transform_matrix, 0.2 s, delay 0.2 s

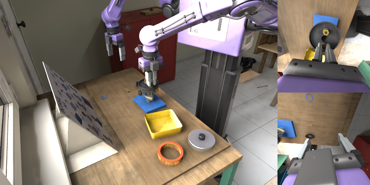R 415 -354 193, 0 0 -100, 0 -100 0, 94. L 449 -69 149, 0 0 -100, -95 33 0, 14. Base. Camera 1010 464 606, -56 -62 -55, -71 70 -6
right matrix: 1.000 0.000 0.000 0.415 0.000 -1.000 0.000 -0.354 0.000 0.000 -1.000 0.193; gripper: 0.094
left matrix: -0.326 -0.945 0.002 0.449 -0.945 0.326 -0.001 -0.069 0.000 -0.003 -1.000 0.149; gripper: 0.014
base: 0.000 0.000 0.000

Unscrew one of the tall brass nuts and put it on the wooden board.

left matrix: 0.676 -0.737 0.002 0.450 -0.737 -0.676 0.001 -0.069 0.000 -0.002 -1.000 0.148; gripper: 0.000
